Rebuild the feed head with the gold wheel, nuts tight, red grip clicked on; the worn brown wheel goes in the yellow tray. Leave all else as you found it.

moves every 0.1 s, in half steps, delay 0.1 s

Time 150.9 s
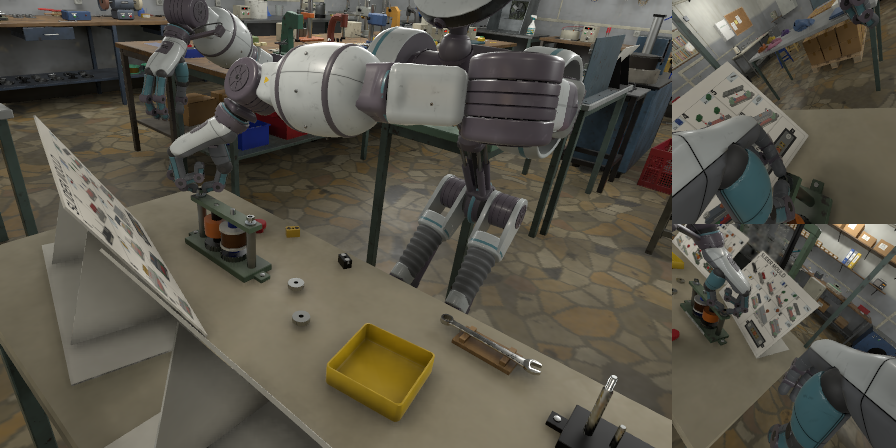C528 R401576536499600501462500407044t521526653i530590654m506591655e454573650 L438599461501600501598499518000t524455632i528428635m509446581e557529400

L503502503498402500500e431472559
L501500504498396498500e420476572
L501500504496394499500e414484581
L501500504496394499500
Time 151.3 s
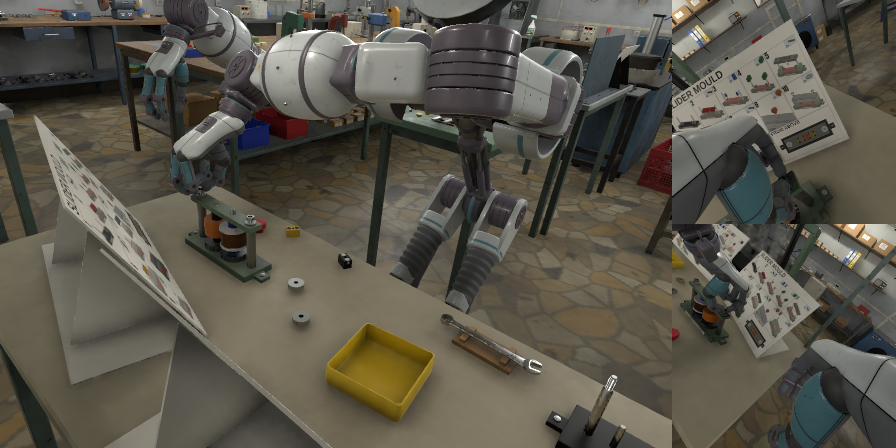C528 R401576536499600501462501407044t521526653i530590654m506591655e454573650 L438599461500600502556498583000t524455632i528428635m509445579e540523414

L499500504495394497500
L499500504497394497500
L499502504497400497500
L499502504497436497500
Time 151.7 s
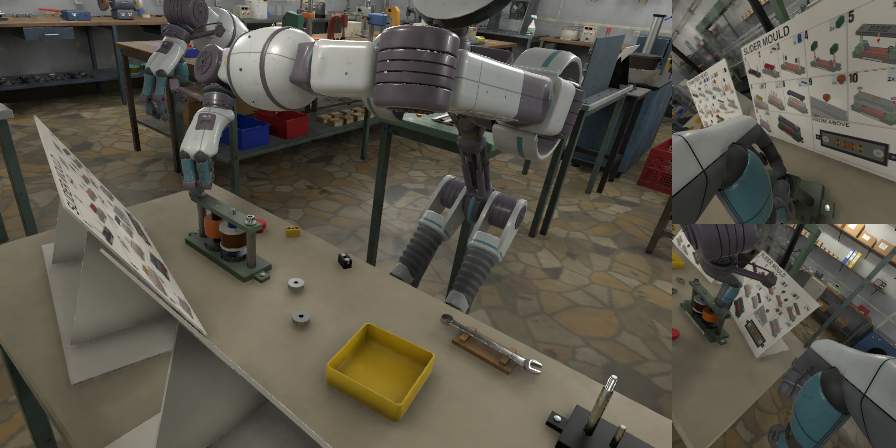C528 R401576536499600501462501407044t521526653i530590654m506591655e454573650 L438599462499600502482498598000t524455632i528428635m509445579e526531428

hold
L500500500498496498500
hold
Ri500501500 Lt501496499i500505497m500499500
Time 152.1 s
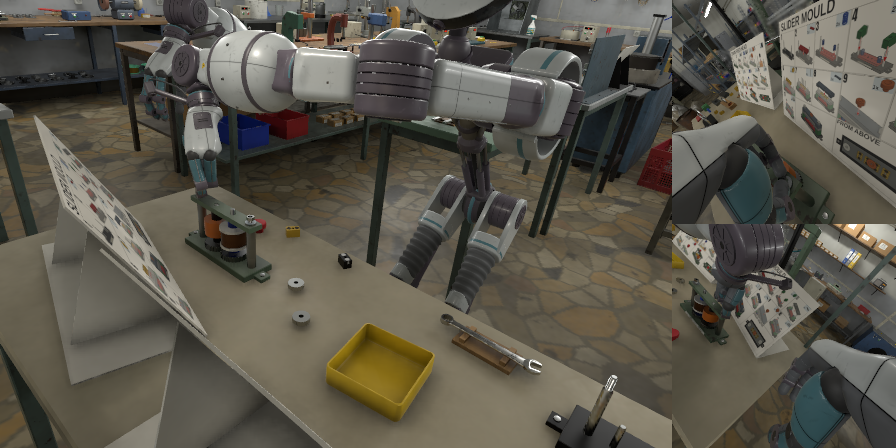C528 R401576536499600501462500407044t521526653i530590654m506591655e454573650 L438599462500600501464499593000t524455632i528428635m509445579e524532430

Lt500499500i500502499m500499500
Lt500501500i501500500m500501500
Li501499500m500501500
Lt500501500
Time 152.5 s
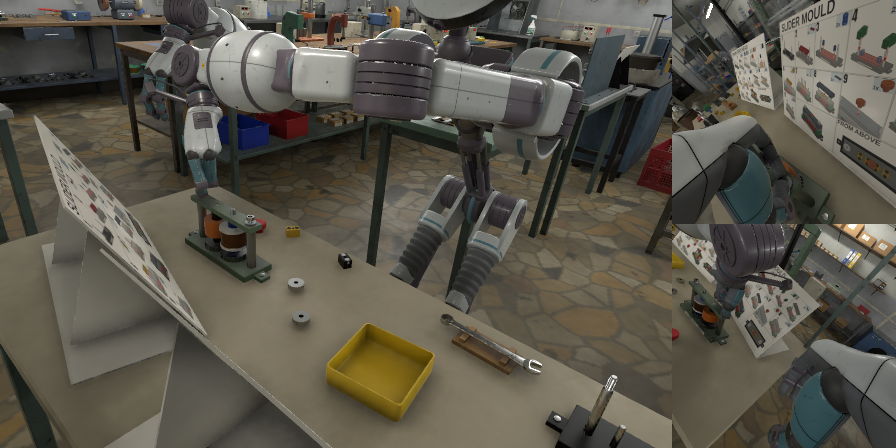C528 R401576536499600501462500407045t521526653i530591654m506591655e454573650 L438599462500600500464500593000t524455632i527428636m509444579e524532431

Lt500502500i499499500
Lt500504500i499497500
Lt500507500i499493499m500500504
Lt500505500m500500507
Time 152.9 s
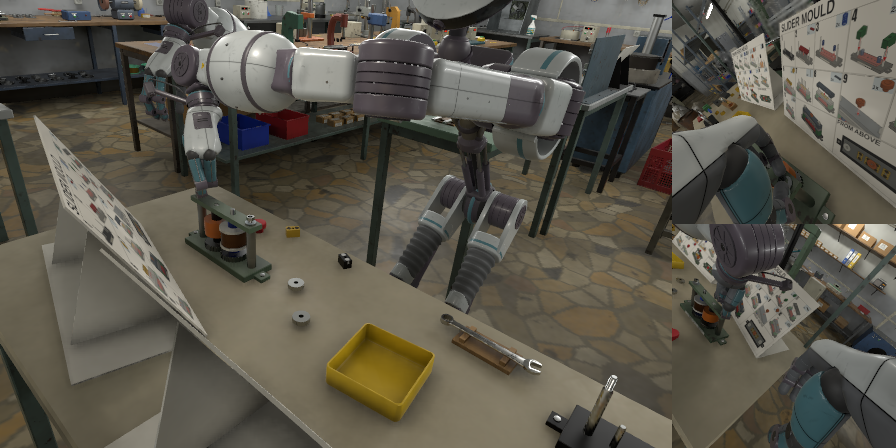C528 R401577536499600501462500407045t521526653i530591654m506591655e454573650 L438599462500600500464500593003t524459632i527425636m509445579e524532431

Lt500503501i499497500m500500507
Lm500500508
L500490500m500500507
L502478500500502500500
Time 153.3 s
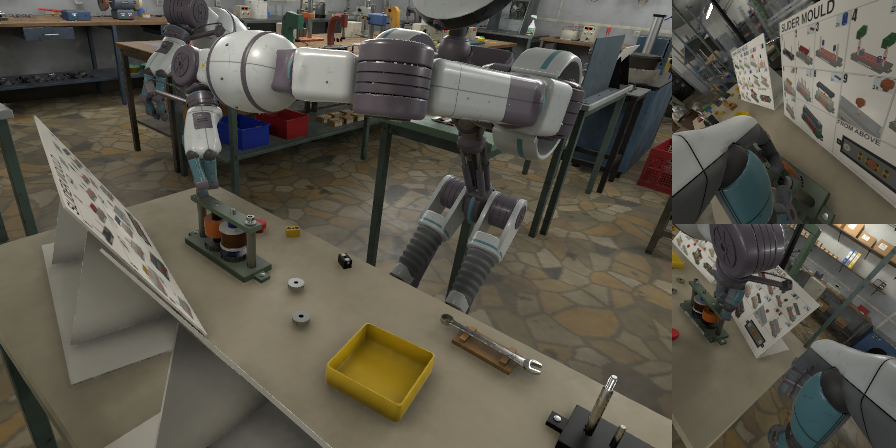C528 R401576536499600501462500407045t521526653i530591654m506591655e454573650 L438599462501600500464500593009t524463633i526420635m509446589e524532431

L509458494500506500500
L519448485500516500500m500500501
L545452465500536500500e564430447
L570468447500556500500e601396428
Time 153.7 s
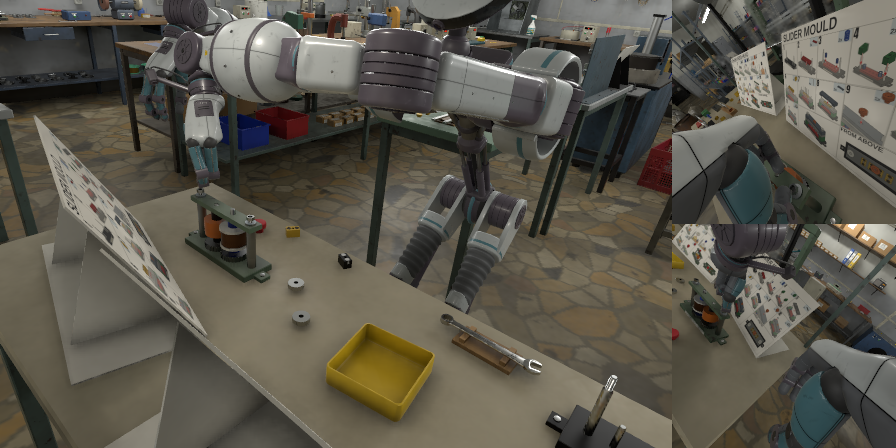C528 R400577536499600501462500407045t521526653i530591654m506591655e454573650 L440592461501600500469500595010t524463633i526420635m509446592e527527428

L584474438502566500500e625396418
L589476439502566500500e633444408
L587476439502566500500e641490398
L584482438502566500500e648508403
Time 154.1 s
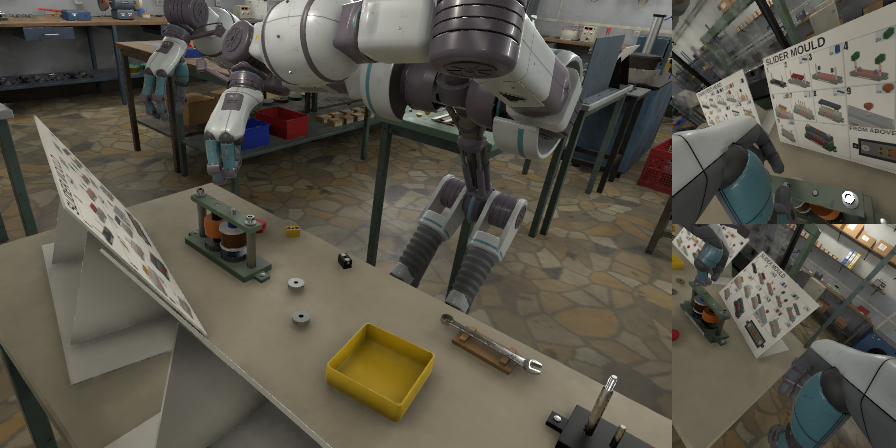C528 R401576536499600501462500407045t521526653i530591654m506591655e454573650 L459585448500600499520500598009t524463633i526420635m509446593e558510406

L584482438502566500500e659510413
R502500498 L589484439502566500500e667520423
R506500492 L593488440502566500500e676530433
R514500478500504500500 L593492440502564500500e678542445
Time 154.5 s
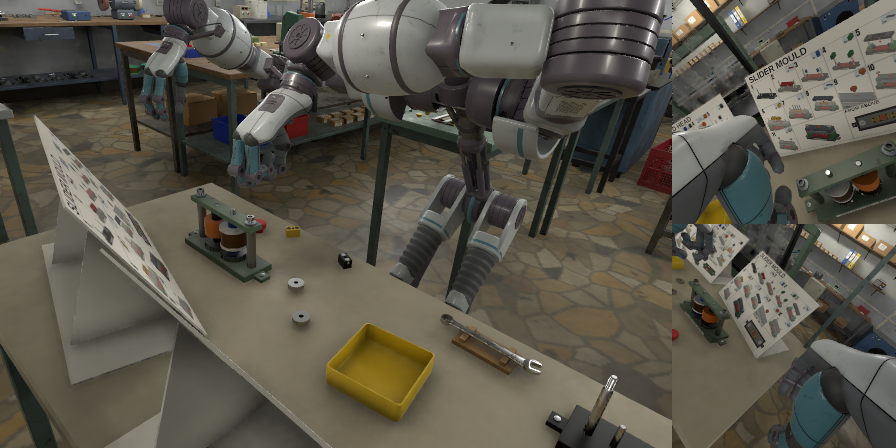C528 R401577535499600501462500407045t521526653i530591654m506591655e454573650 L474582437500600499559500581009t524463633i526420635m509446593e584512393

R525502457500508500500 L593492438502564500500e678544462
R537506436502510500500 L591494440502564500500
R546506422502510500500 L586494444502560500500
R550508415500512500500 L576496448504552499500
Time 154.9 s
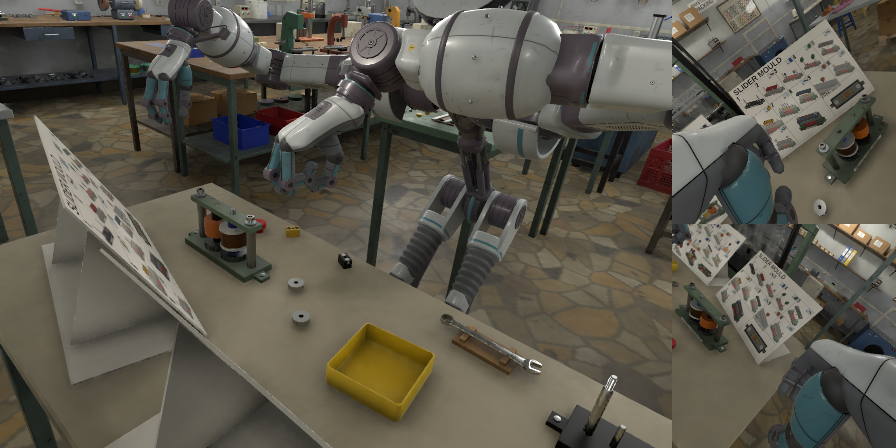C528 R407577525499600501457501410045t521526653i530591654m506591655e451562648 L497580423500600499592500539009t524463633i526420635m509446593e629523383

R551510410498514500500 L555498463504538499500
R551510410498514500500 L532498476504524499500e548516505
R549508411498514500500 L512500489
R549508411498514500500e474378432 L503500495502502498500
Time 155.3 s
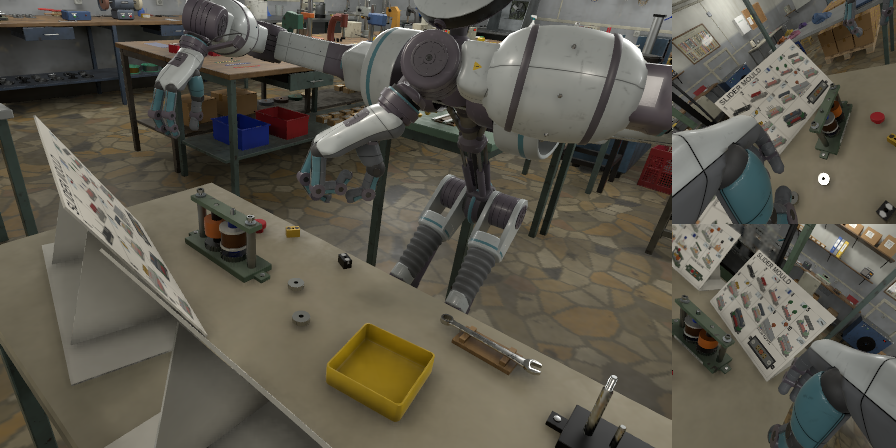C528 R418579506499600501448501414045t521526653i530591654m506591655e445535640 L507579417500600500599500515009t524463633i526420635m509446593e642528384

R551508410498514500500e476386419
R553508410498514500500e479392408 L498500498500500500500
R551506408498512500500e483396397
R551508410498512500500e485410391
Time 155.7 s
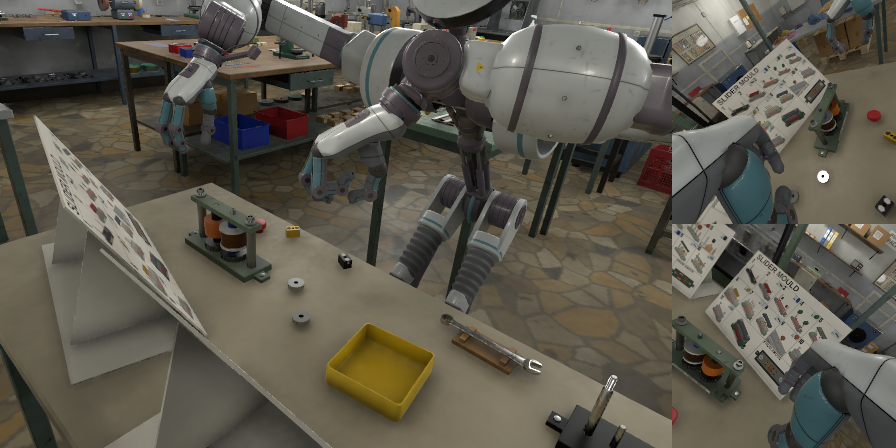C528 R429581487499600502440501420045t521526653i530591654m506591655e440511620 L507579416501600500599499514009t524463633i526420635m509446593e642528384

R551510410498510500500e488422386
R551514410498508500500e490436385
R552520412
R550524415498502500500
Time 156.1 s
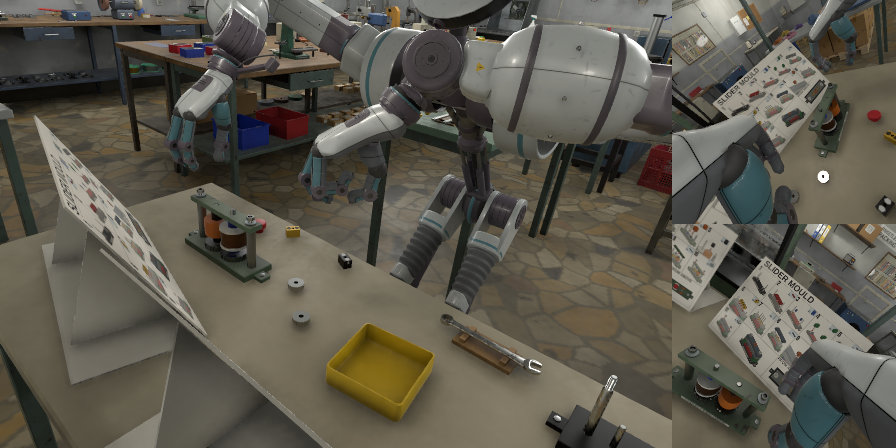C528 R439584470499600501435500424045t521526653i530591654m506591655e439499601 L507579416501600500599499514009t524463633i526420635m509446593e642528384

R548524421
R542522431
R530516452
R518508471 L500500502
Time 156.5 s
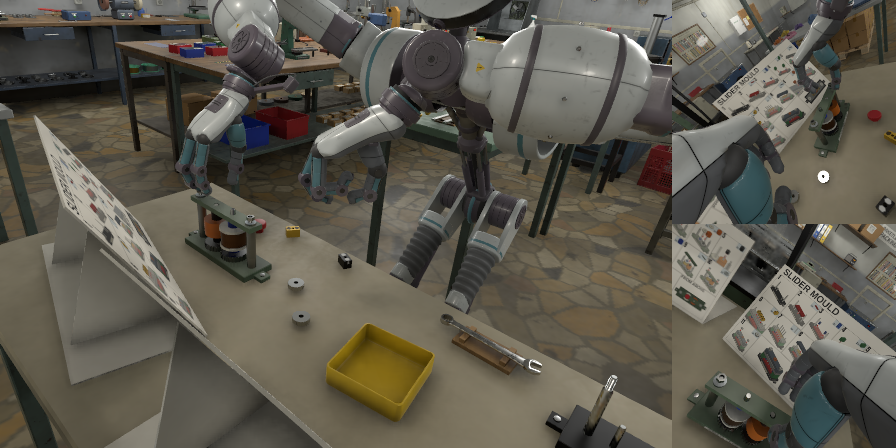C528 R451589451499600501434500424045t521526653i530591654m506591655e439491574 L507579416501600500599499514009t524463633i526420635m509446593e642528384

R508502488
hold
hold
hold
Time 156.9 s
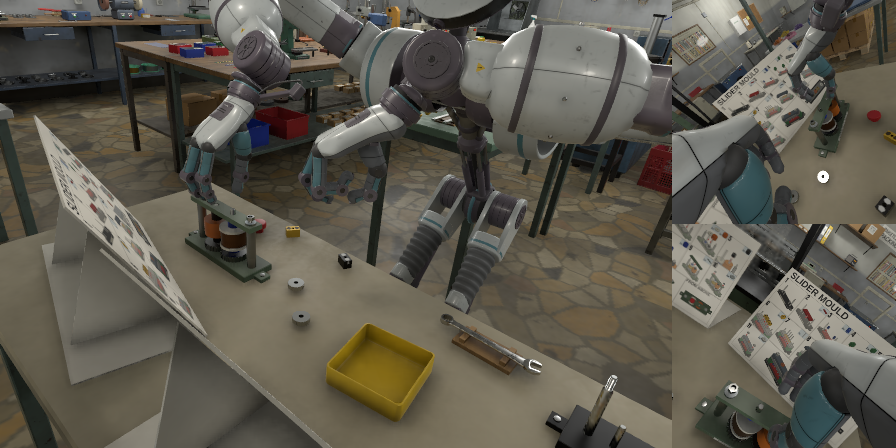C528 R452590449499600501434500424045t521526653i530591654m506591655e439491572 L507579416501600500599499514009t524463633i526420635m509446593e642528384

hold
Lt501504505i499495507m500500505
Lt500516516i499480517m499496525
Lt502536520i500462518m497471550
Lt499539513i503462510m497442552
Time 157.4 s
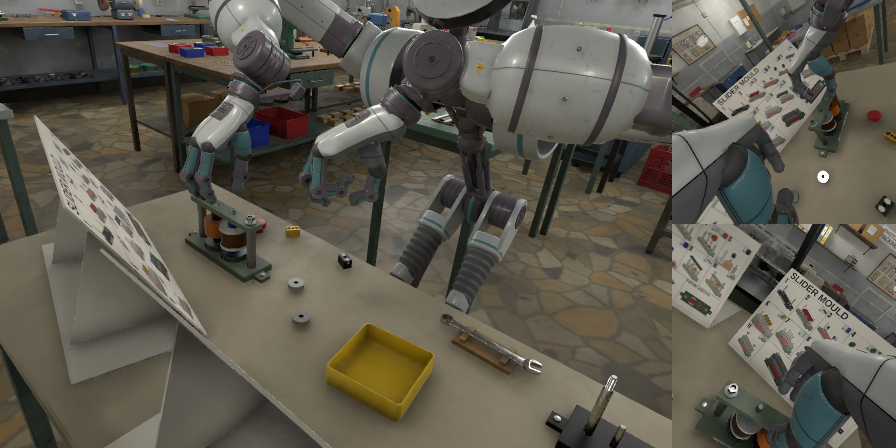C528 R452590449499600500435500424045t521526653i530591654m506591655e439491572 L507579416501600500599499514019t525468640i525412645m509446602e642528384

Lt499532503i505472500m499431533
Lt496518498
Lm500477501
Li501497499
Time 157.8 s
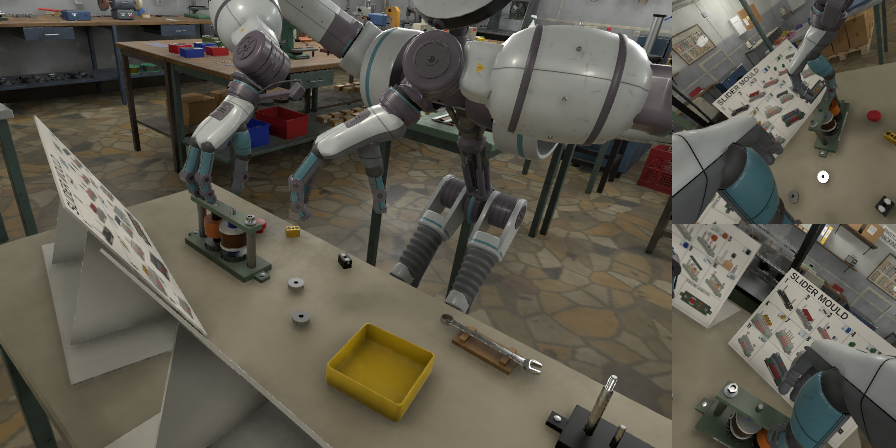C528 R452590449499600500435500424045t521526653i530591654m506591655e439491572 L507579416501600500599499514118t522512652i529373655m506374655e642528384

Lt500501500
R500502500t500502500i500498500m500498500
R500510500t500504500
R500518500t500501500i500501500m500499500
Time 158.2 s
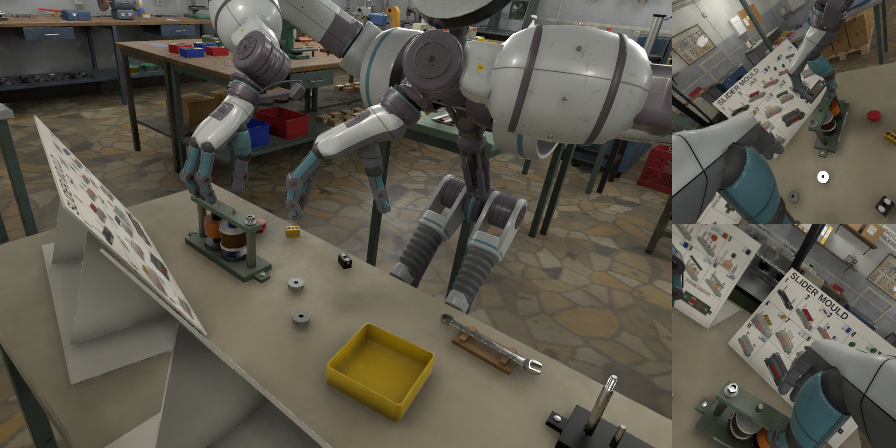C528 R452591449499600500435500424042t521527653i530589654m506589655e439491572 L507579416501600500599499514119t521514652i530373654m506370655e642528384

R500524500i500499500e488520494
R500528500t500499500m500499500e479538497
R500532500e475546499
R500530500500502498500e483534496
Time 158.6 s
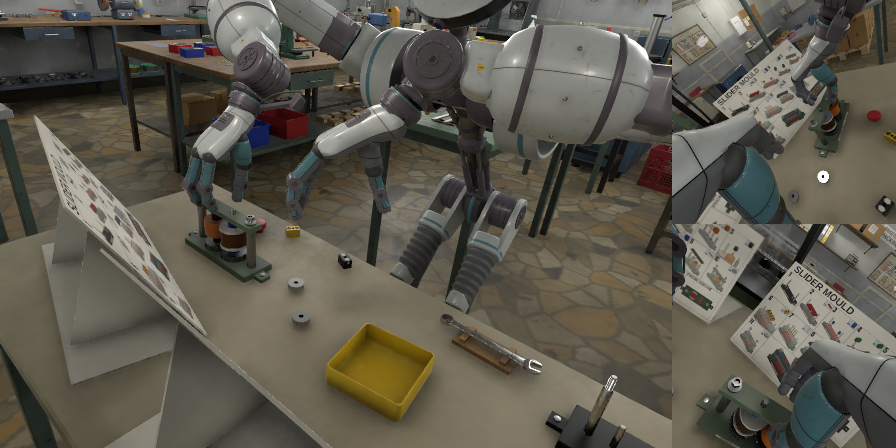C528 R452596449499600501435500424041t521527653i530589654m506589655e436495571 L507579416501600500599499514119t522514652i530373654m506370655e642528384

R500524500
R500516498
hold
hold
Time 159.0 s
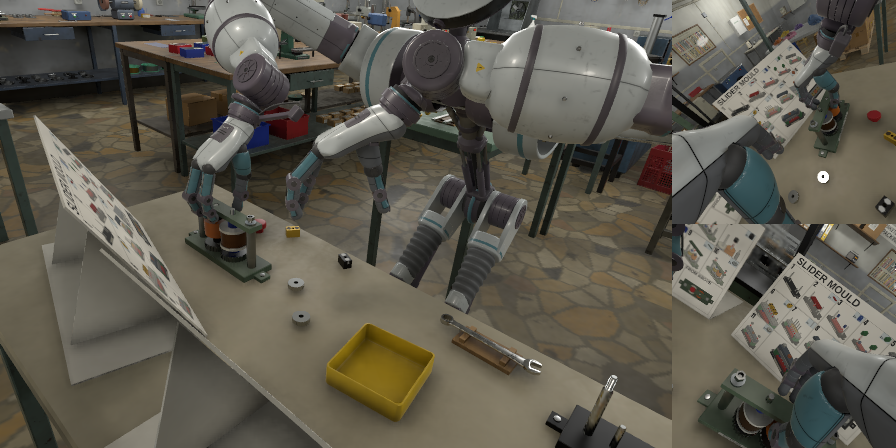C528 R452600449500600500434500425040t521527653i530588654m506588655e434500570 L507579416501600500599499514119t522514652i530373654m506370655e642528384

hold
Rt500502500i500498500m500497500
Rt500505500i500496500m500495500
Ri500496500m500495500
Rt500504500i500496500m500495500
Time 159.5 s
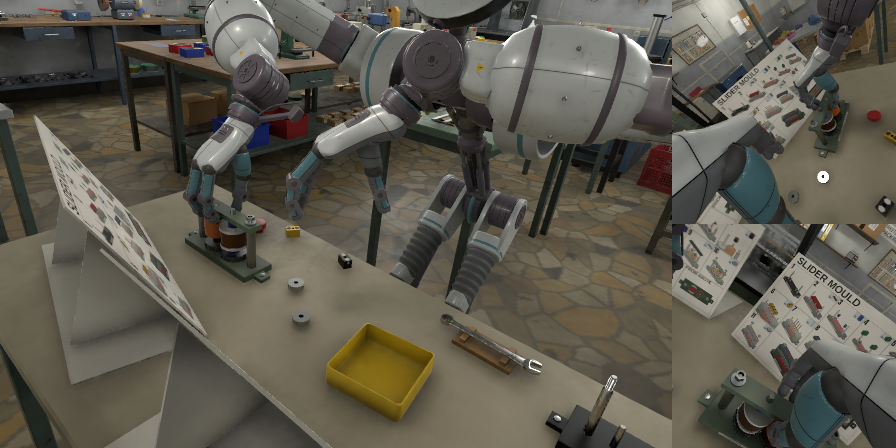C528 R452600449500600500434500425033t522531653i530585654m506584655e434500570 L507579416501600500599499514119t522514652i530373654m506370655e642528384

Rt500504500i500496500m500495500
Rt500504500i500496500m500495500
Rt500499500i500496500m500499500
Ri500496500m500500499
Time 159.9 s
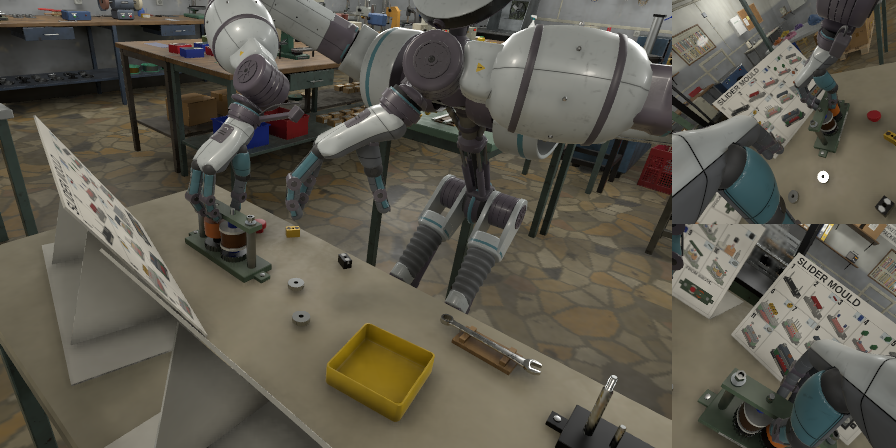C528 R452600449500600500434500425028t522533654i530581655m506581655e434500570 L507579416501600500599499514119t522514652i530373654m506370655e642528384

Rt500507498i500497499m500496498
Rt501517496i500493498m500493498
Rt502524493i499487495m500491497
Rt502524493i499486495m500491497
hold
Ri500487496
R500498500
R500492500
R500486500
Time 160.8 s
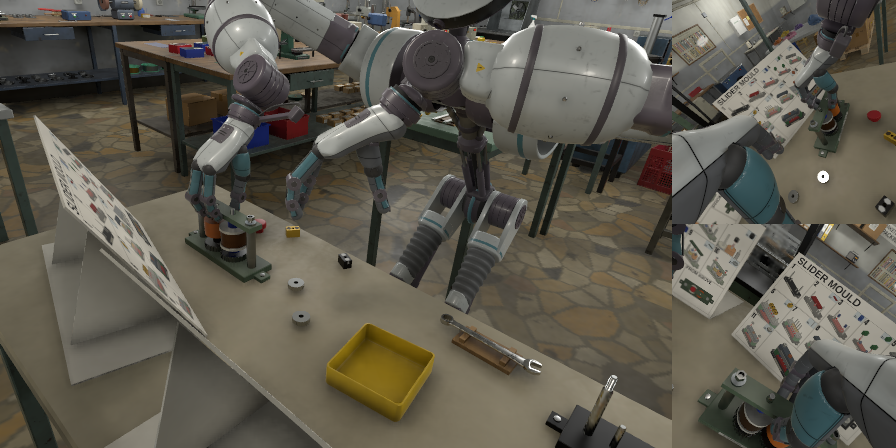C528 R452600449500600501434500425024t521535653i530579654m506580655e434500570 L507579416501600500599499514119t522514652i530373654m506370655e642528384

R500482500
R500484500
R500488500
hold
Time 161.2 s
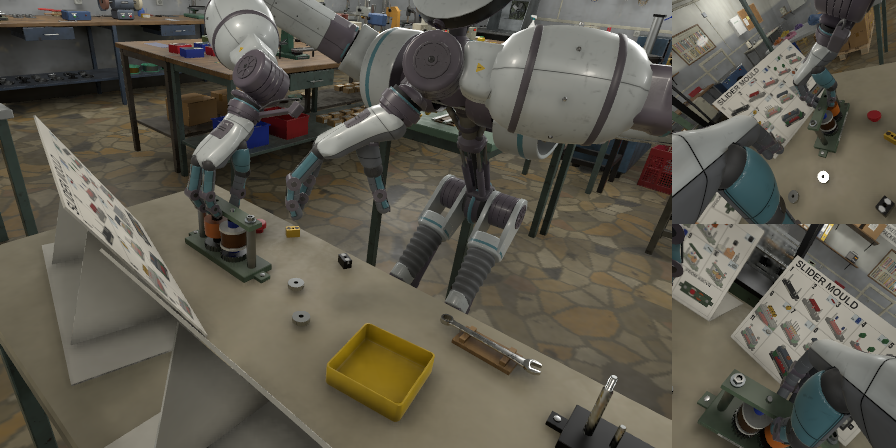C528 R452598448500600501434500425024t521535653i530579654m506580655e434499571 L507579416501600500599499514119t522514652i530373654m506370655e642528384

hold
R500500502
R500504502
R500506502
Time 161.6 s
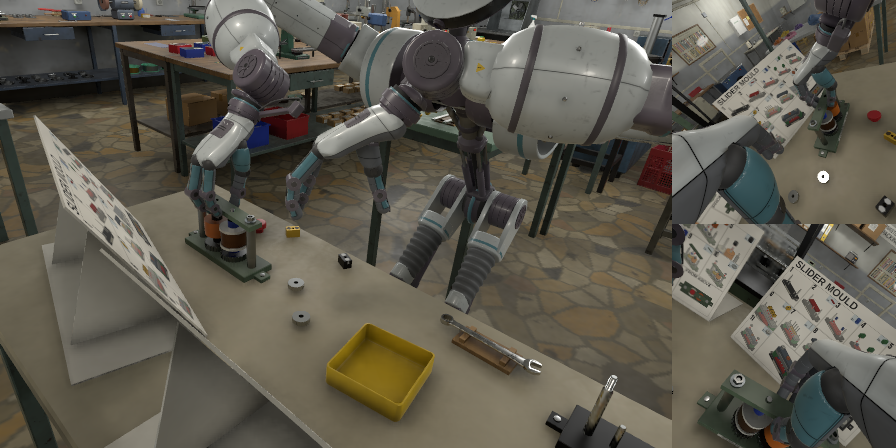C528 R452598449499600500434500425024t521535653i530579654m506580655e434499571 L507579416501600500599499514119t522514652i530373654m506370655e642528384

R500506500
R500508500
R500506500
R500504502
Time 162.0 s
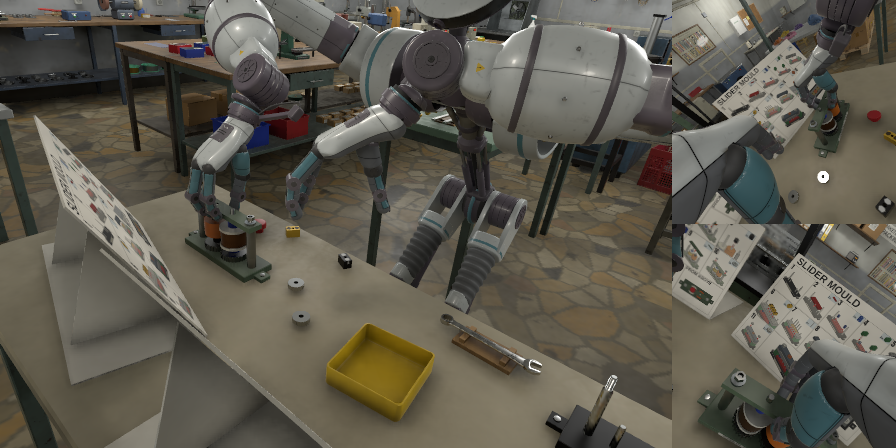C528 R452600448500600500434500425024t521535653i530579654m506580655e434500570 L507579416501600500599499514119t522514652i530373654m506370655e642528384

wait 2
Lm500501500
Li498497499m500521498
Li495497499m501553484
Li493498499m502568455
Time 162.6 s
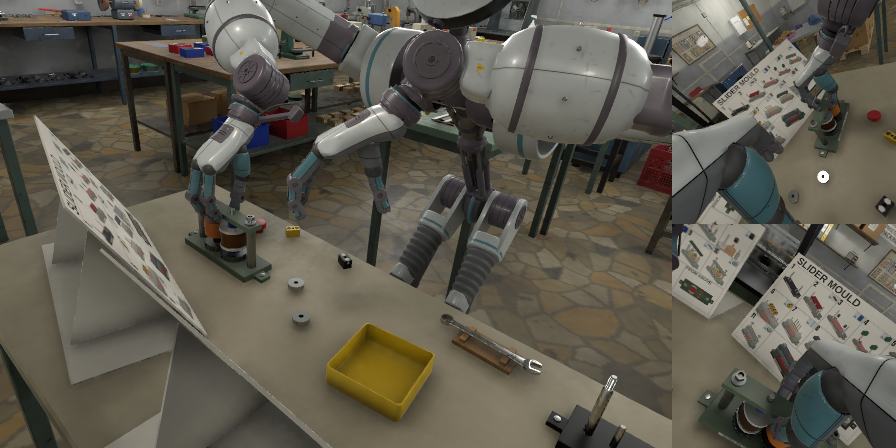C528 R452600449499600500434500425024t521535653i530579654m506580655e434500570 L507579416501600500599499514116t522514652i528372654m506384654e642528384

Li494499499m502548447
Lm502521463
Li499500500
Lm501502492
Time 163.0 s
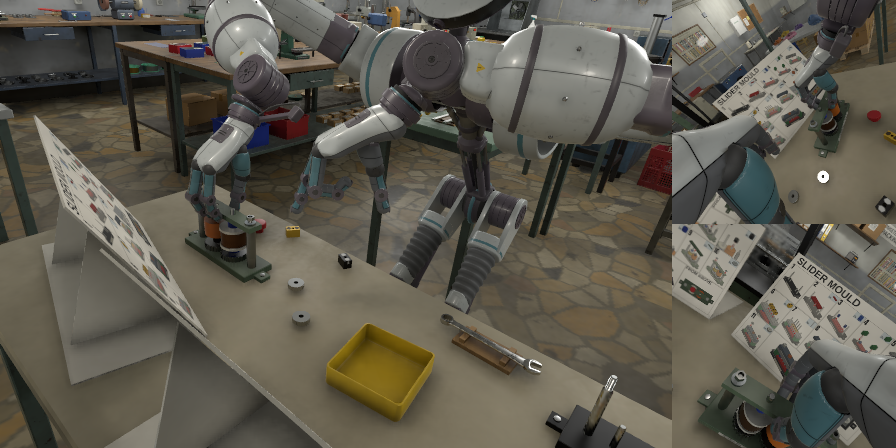C528 R452600449499600500434500425024t521535653i530579654m506580655e434500570 L507579416501600500599499514086t522514652i522370653m508445600e642528384

Lm500501493
Rt501511497i500493498m500495498 Lt500492501i500503501
Rt500499500i500499500m500499500 Lt500489502i500506502
Ri500501500m500501500 Lt500487501i500509502
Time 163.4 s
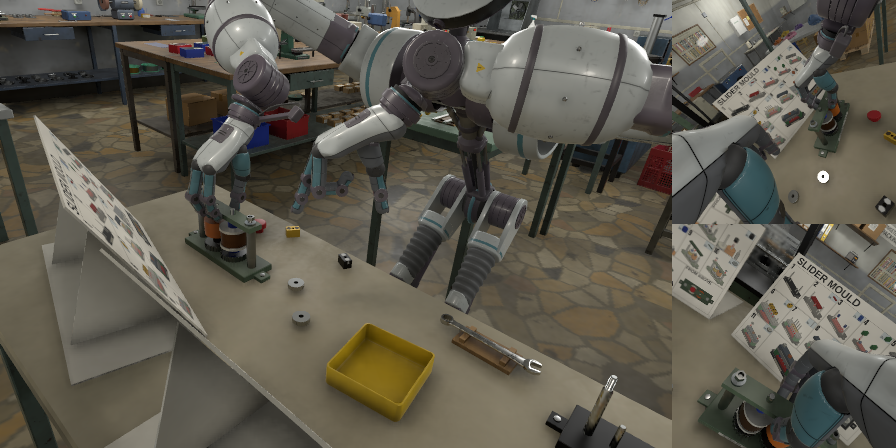C528 R452600449499600500434500425026t521534653i530580654m505580655e434500570 L507579416501600500599499514077t522507653i522373654m508446593e642528384

Lt500489500i500511501
Rt500500499i500501500m500501500 Lt500490500i500511500
Rt500499500i500501500m500501500 Lt500490500i500509500
Rt500495500i500505500m500505500 Lt500491499i500509500
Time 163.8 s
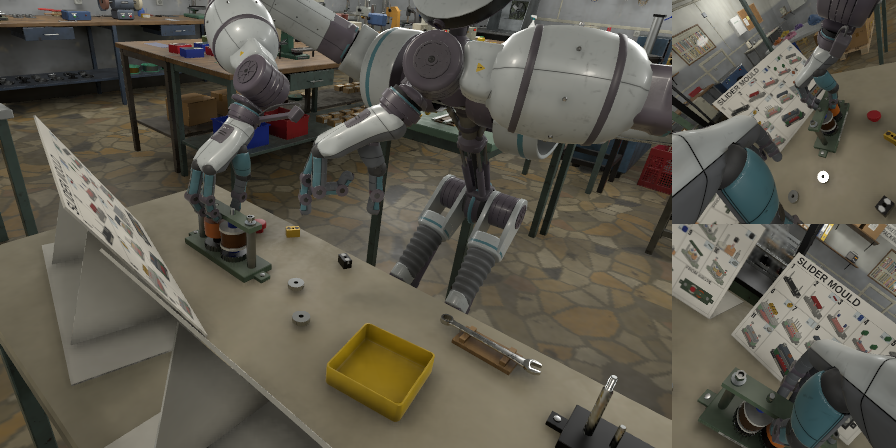C528 R452600449500600500434500425029t521532653i530582654m505582655e434500570 L507579416501600500599499514056t522493653i522388655m508446593e642528384

Rt500492500i500509500m500511499 Lt500490493i499510497
Rt500494500m500508499 Lt502489485i500509493
Ri500504500 Lt502490483i501509488
Lt502494487i503508485
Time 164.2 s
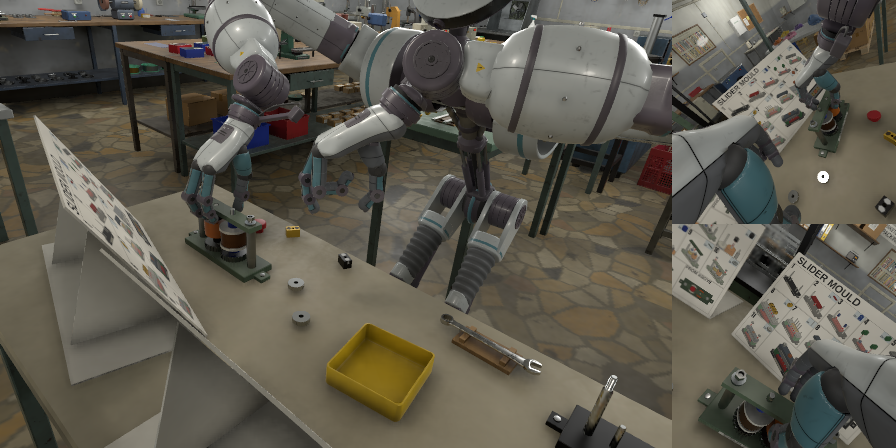C528 R452601449500600500434500425044t521526653i530590654m505591654e434500570 L507579416501600500599499514037t523480643i522400650m508446593e642528384

Rm500499500 Lt501494493i503509487
Lt500492497i502509493
Lt499490499i501509498
Lt500493500i501510500
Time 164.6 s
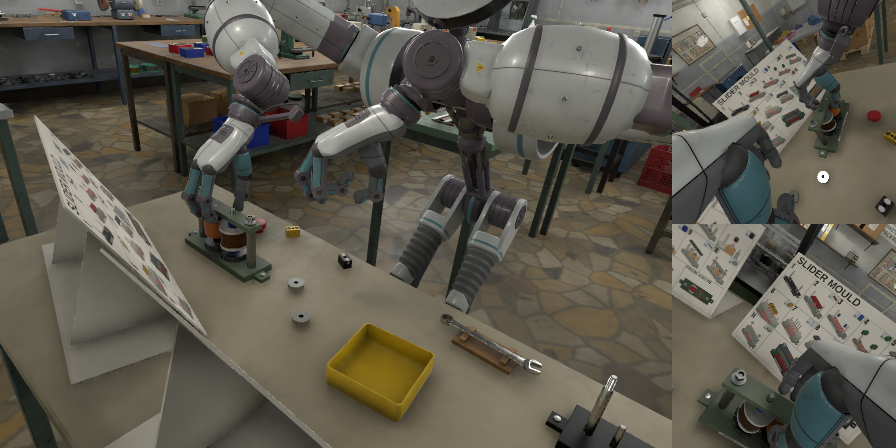C528 R452600449500600500434500425045t521525653i530590654m505590654e434500570 L507579416501600500599499514020t524470633i525413635m508446593e642528384

Lt500496500
Lt501496500i501505500
Lt500500501i500501499
Lt500502499i500503499m500500499
